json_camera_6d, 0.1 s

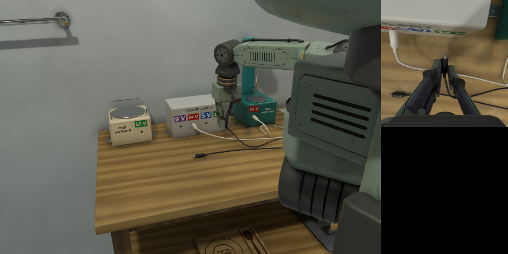R 117 -15 1025, 1 86 51, 95 -17 28, 12. Base. Camera 458, -3 -92 -39
{"arm": {"position": [0.117, -0.015, 1.025], "rotation": [-0.327, -0.484, 0.812, 0.945, -0.173, 0.277], "gripper": 0.012}, "base": [0.000, 0.000, 0.000]}

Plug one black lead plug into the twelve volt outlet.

{"arm": {"position": [0.118, -0.014, 1.036], "rotation": [-0.270, -0.457, 0.847, 0.963, -0.141, 0.230], "gripper": 0.000}, "base": [0.000, 0.000, 0.000]}
